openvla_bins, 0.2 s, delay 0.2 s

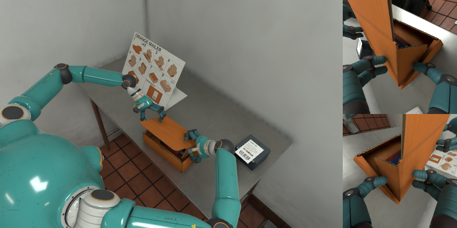R 76 141 1029, -48 7 87, -18 -98 -2, 49, tips 0 -34 130, 12 32 131, -12 32 131. L -67 42 1115, 55 80 24, -74 33 59, 49, tips 0 34 130, 12 -33 131, -12 -32 131. Base. Camera 972, 2 -67 -74

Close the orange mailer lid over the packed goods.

123 133 125 146 126 99 95 128 128 128 128 128 128 128 128 128 123 132 125 149 156 136 96 128 127 128 128 128 128 128 128 128 128 128 128
